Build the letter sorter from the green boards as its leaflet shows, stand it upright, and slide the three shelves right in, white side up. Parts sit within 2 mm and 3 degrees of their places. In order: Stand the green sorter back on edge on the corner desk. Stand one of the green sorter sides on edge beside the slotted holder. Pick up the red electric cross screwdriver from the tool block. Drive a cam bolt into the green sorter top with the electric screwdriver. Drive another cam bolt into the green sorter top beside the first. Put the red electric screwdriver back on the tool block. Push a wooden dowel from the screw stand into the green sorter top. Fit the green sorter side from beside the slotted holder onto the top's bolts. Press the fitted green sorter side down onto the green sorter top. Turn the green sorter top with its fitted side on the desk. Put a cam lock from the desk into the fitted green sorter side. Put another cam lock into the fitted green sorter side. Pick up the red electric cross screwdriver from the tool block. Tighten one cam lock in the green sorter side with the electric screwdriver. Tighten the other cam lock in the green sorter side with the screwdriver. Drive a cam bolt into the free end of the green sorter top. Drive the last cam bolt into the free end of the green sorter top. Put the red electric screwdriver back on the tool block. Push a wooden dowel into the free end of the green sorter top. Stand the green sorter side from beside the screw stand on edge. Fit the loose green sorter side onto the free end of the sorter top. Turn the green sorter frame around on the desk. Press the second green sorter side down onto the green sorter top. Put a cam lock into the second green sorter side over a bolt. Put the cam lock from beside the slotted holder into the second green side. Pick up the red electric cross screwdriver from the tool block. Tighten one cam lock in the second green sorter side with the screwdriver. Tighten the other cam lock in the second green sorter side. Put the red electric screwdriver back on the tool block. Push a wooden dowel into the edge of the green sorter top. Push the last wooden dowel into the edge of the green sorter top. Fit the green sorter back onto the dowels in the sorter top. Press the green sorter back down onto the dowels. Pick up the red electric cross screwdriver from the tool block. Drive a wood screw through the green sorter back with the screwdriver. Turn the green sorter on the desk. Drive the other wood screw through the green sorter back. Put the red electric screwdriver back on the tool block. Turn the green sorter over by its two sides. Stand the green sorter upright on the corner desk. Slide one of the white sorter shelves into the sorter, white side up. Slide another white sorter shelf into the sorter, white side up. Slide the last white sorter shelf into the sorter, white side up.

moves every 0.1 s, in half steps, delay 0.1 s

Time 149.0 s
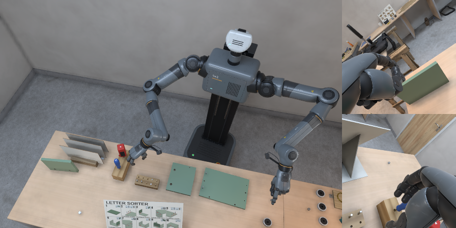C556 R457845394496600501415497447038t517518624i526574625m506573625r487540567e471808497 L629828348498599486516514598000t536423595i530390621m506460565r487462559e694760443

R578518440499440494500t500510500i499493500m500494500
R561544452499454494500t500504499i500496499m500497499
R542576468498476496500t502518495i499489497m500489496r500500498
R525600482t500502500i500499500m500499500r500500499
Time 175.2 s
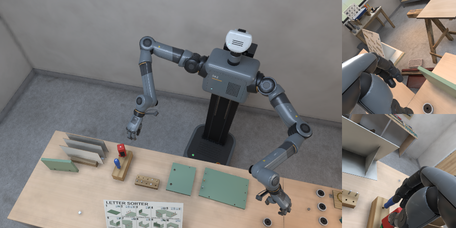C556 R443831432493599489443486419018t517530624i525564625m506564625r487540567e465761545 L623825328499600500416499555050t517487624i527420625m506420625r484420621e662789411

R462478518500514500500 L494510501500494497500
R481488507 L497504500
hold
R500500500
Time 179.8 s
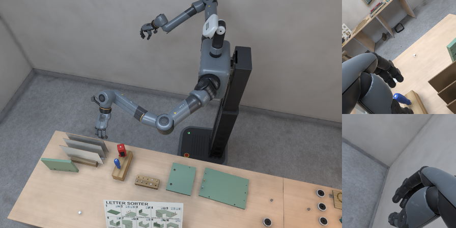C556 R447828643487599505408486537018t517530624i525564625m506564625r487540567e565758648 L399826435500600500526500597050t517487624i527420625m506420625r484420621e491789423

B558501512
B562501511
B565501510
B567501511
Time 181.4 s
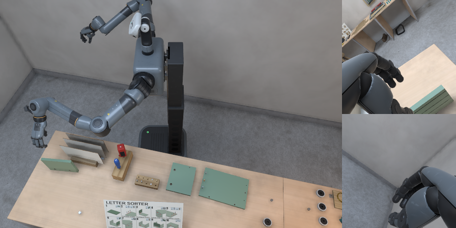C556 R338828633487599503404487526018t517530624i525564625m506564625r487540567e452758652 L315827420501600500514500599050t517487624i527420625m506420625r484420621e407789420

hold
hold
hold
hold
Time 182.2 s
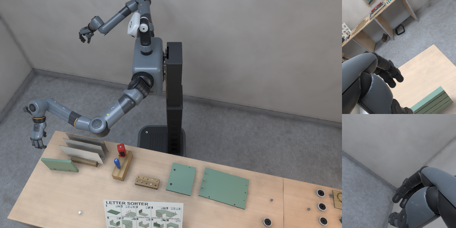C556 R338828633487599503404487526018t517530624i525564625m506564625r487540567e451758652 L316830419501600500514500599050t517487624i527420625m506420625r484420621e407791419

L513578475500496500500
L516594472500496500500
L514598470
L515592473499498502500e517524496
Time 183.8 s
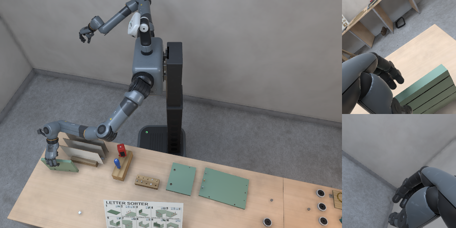C556 R338828633487599503404486526018t517530624i525564625m506564625r487540567e451758652 L320872410500600500509500600039t517481624i526425625m506426625r485425621e412806421

L502552501t500490498i500506499m500503499
L503552500t500499500i500502500m500502500r500501500
L500548500t501493499i500504500
L500538500t501484496i499509498m500506499
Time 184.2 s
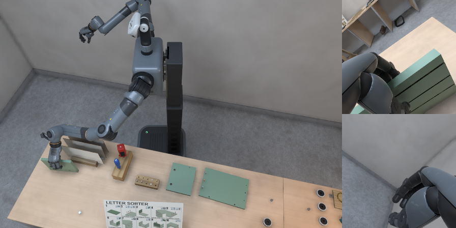C556 R338828633487599503404486526018t517530624i525564625m506564625r487540567e451758652 L320883410500600500510500600031t517477623i526429624m506428624r485427621e411810425

L500528500t500502500i500499500m500500501
L500516500m500499500
hold
hold
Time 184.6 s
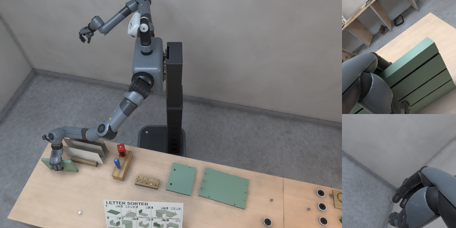C556 R338828633487599503404486526018t517530624i525564625m506564625r487540567e451758652 L320887410500600500509500600030t517476623i526429624m506429624r485427621e410812427

Lm500499500
Lt500498500i500502500m500502500r500503500
Lt500496500i500504500m500504500r500505500
Lm500504500r500505500
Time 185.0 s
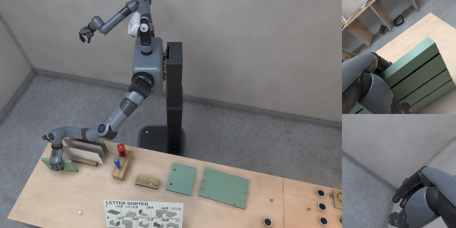C556 R338828633487599503404486526018t517530624i525564625m506564625r487540567e451758652 L320887410500600500509500600031t517477623i526429624m506429624r485429621e410812427

Lt500497500i500504500m500504500r500506500
Lt500497500i500504500m500504500r500506500
Li500504500m500504500r501506500
Lt500497500i500504500m500504500r501506500
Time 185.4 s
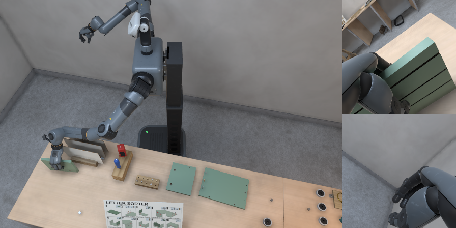C556 R338828633487599503404486526018t517530624i525564625m506564625r487540567e451758652 L320887410500600500509500600022t517473623i525434624m506435624r486436621e410812427

Lt500497500i500504500m500504500r501506500
Lt500497500i500504500m500504500r501506500
Lt500501500i500504500m500504500r500501499
Li500504500m500504500
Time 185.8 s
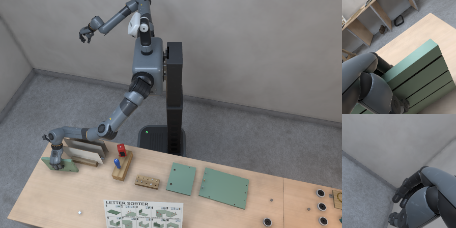C556 R338828633487599503404486526018t517530624i525564625m506564625r487540567e451758652 L320887410500600500510500600015t517472623i525440625m506440624r486442622e410812427

Lt500501500i500505500m500505500r500500499
Li500505500m500505500
Li500505500m500499500
Lt502480495i499508497m500504498r500502499
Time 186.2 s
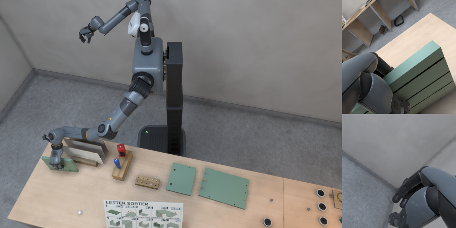C556 R338828633487599503404486526018t517530624i525564625m506564625r487540567e451758652 L320887410499600500510500600014t517474624i524444625m506444625r486442621e410812427

Lt504462485i499517491m500509495r500504499
Lt507452474i498525485m500514493r500506498
Li498527485m500515492
L502500501i498528485m500517492r500506498
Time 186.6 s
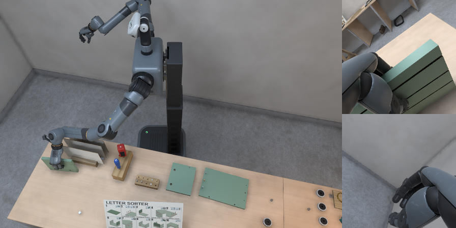C556 R338828633487599503404486526018t517530624i525564625m506564625r487540567e451758652 L320887410500600500510500600009t517469623i524444625m506443624r487443620e410812427

Lt507455475
hold
hold
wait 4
L500498500e498492496
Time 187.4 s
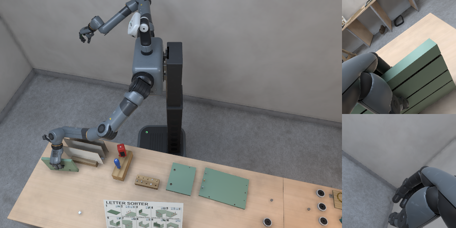C556 R338828633487599503404486526018t517530624i525564625m506564625r487540567e451758652 L320887410500600500510500600009t517469623i524443625m506443625r487443621e410812427

L500484500
L500464500
L500444497
L499434502500502500500i498529484r501507497
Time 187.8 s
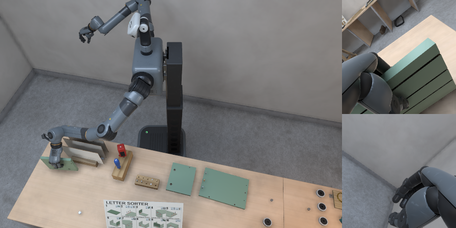C556 R338828633487599503404487526018t517530624i525564625m506564625r487540567e451758652 L320881410500600500510500600009t517469623i524443625m506443625r487443621e411809423

L493434512500514500500
L484446526500528500500
L475468536500546500500
L469486544500558500500e507482485
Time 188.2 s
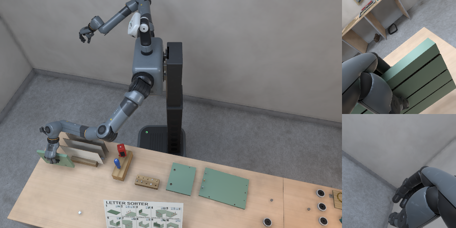C556 R338828633487599503404486526018t517530624i525564625m506564625r487540567e451758652 L317870415499600500530500595009t517469623i524443625m506443625r487444621e413804419

L469494547500562500500
L468496551500562500500
L469496553500562500500
L469496553500564500500
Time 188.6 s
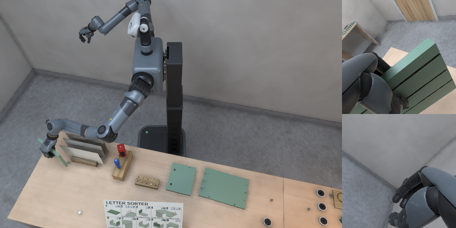C556 R338828633487599503404486526018t517530624i525564625m506564625r487540567e451758652 L310870426500600500570500571009t517469623i524443625m506443625r487444621e413802418

L475496552502564501500
L479496553502564501500e499486494
L487496554502564501500e497482495
L492496556502564501500e495484496
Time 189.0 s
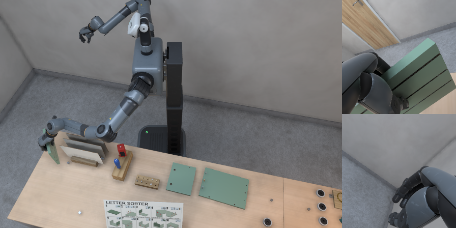C556 R338828633487599503404486526018t517530624i525564625m506564625r487540567e451758652 L305870437500600500596500530009t517469623i524443625m506443625r487444621e413800417

L501496568502564501500e494484498
L510496581500562500500
L522496586499562502500
L534496588502562501500
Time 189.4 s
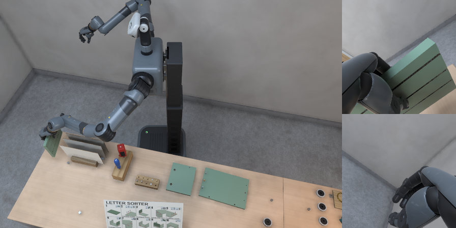C556 R338828633487599503404486526018t517530624i525564625m506564625r487540567e451758652 L306869452500600499599500488009t517469623i524443625m506443625r487444621e412797417

L539496587500562500500t508455475m500517490
L542496587500564500500
L542498587501564498500
L541498589501562498500
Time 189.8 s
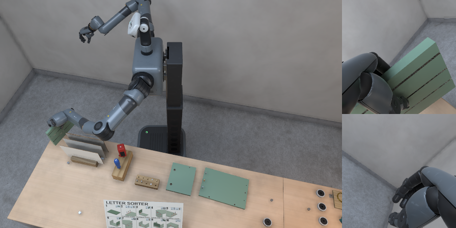C556 R338828633487599503404486526018t517530624i525564625m506564625r487540567e451758652 L316870473499600499578500438009t518469623i524443625m506444624r487445620e410794418

L541496586500560500500
L537496578500556500500
L530496561501544498500
L519496539501528498500
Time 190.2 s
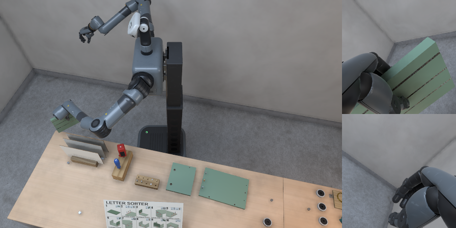C556 R338828633487599503404486526018t517530624i525564625m506564625r487540567e451758652 L323869490499600500547500412009t518469623i524443625m506444624r487445620e405795422

L510498519501514498500
hold
hold
hold
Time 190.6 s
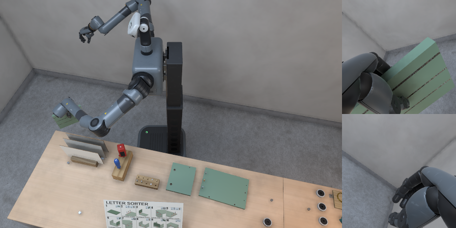C556 R338828633487599503404486526018t517530624i525564625m506564625r487540567e451758652 L325869492499600500542501409009t518469623i524443625m506444624r487445620e404795423

hold
B496500500
B489500500
B482500500
B475500500
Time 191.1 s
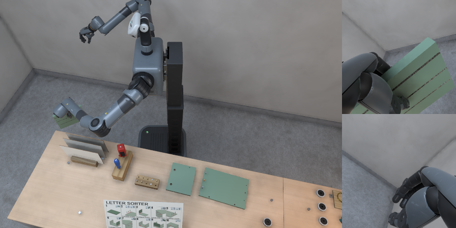C556 R339829633487599503404487526018t517530624i525564625m506564625r487540567e453758652 L326870492500600500542500409009t518469623i524443625m506444624r487445620e407795423

Lt506455475 B467500500
B460500501
B454500501
B450500501
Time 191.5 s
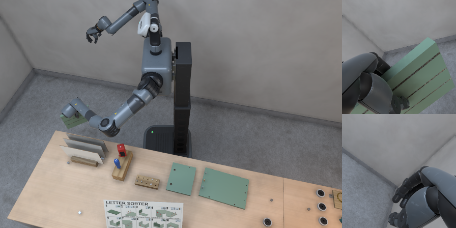C556 R356828632487599503404487526018t517530624i525564625m506564625r487540567e472758652 L343870492500600500542500409009t517469623i524443625m506444624r487445620e426795423

B444500500
B440500500
B435500501
B433500501
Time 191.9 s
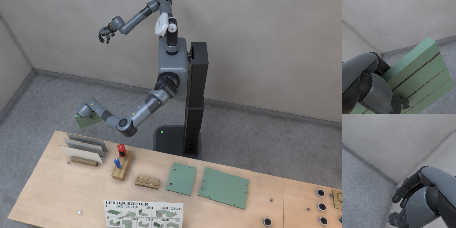C556 R377828632487599503404487526018t517530624i525564625m506564625r487540567e491758652 L364870492500600500542500409009t517469623i524443625m506444624r487445620e445795423

B431500501
B430500501
B430500501
B430500501
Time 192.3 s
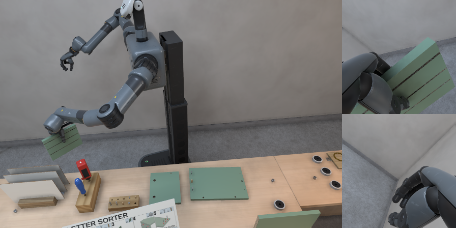C539 R310683624486599499401486498018t517530624i525564625m506564625r487540567e413613675 L336724486499600500566501425009t517469623i524443625m506444624r487445620e432650442

B430500501
B433500501
B435500501
B440500501
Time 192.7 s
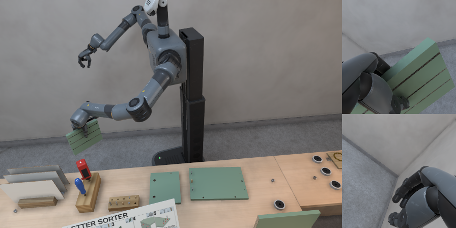C539 R343683634486599499401486498018t517530624i525564625m506564625r487540567e449613685 L370724495499600500566501425009t517469623i524443625m506444624r487445620e469650452

B444500501
B448500500
B454500500
B461500500
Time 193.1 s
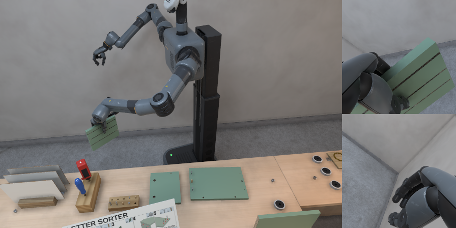C539 R366683640486599499401486498018t517530624i525564625m506564625r487540567e471613692 L393724501499600500566501425009t517469623i524443625m506444624r487445620e491650458

B467500501
B474500500
B481500500
Lt505455475r500505498 B489500500
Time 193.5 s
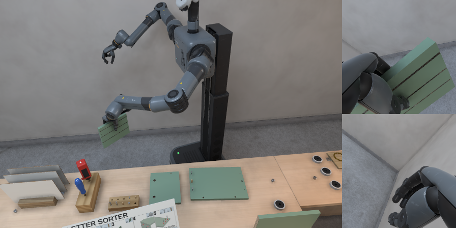C539 R378683643486599499401486497018t517530624i525564625m506564625r487540567e481613694 L405724505499600500566501425009t517469623i524443625m506444624r487445620e501650461

B496500501
B499500507
B500500517
B501500529
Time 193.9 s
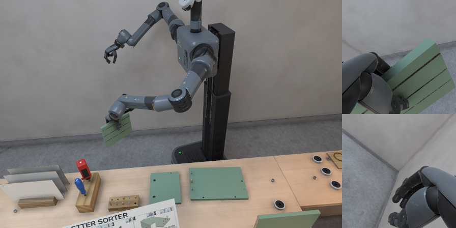C539 R380683643486599499401486497018t517530624i525564625m506564625r487540567e483613695 L408724505499600500567501425009t517469623i524443625m506444625r487444620e505650462

R502496496 L505496497 B500500540
B500500549
R502498496 B500500558
L502498499 B500500564
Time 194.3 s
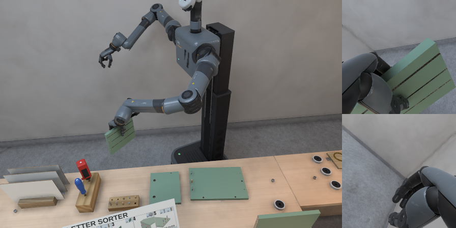C539 R373683621487599497402486484018t517530624i525564625m506564625r487540567e465614684 L420724487499600500576500435009t517469623i524443625m506444625r487444620e524650457

B500500570
R502500499 B500500575
L502496499 B500500578
L502496499500498500500 B500500579
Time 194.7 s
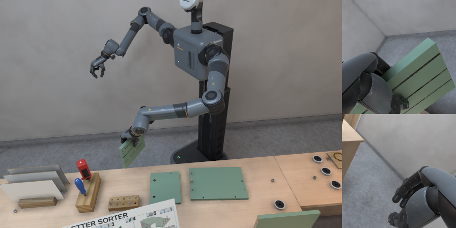C539 R369683582488599495408487463018t517530624i525564625m506564625r487540567e445614664 L443724463499600500588500453009t517469623i524443625m506444625r487444620e553650456

B500500578
R501498502 L501498502 B500500575
B500500571
B500500565
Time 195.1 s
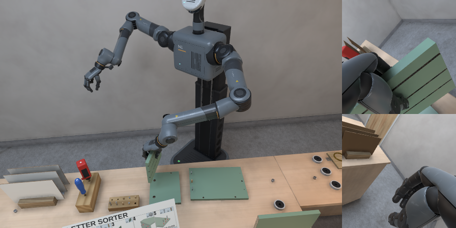C539 R373683546489599492418487445018t517530624i525564625m506564625r487540567e432614645 L471724444499600500596500473009t517469623i524443625m506444625r487444620e575650460

B500500559
B500500550
R499500503 L498496501 B500500541
R498500504 L497496502e495492496 B500500531
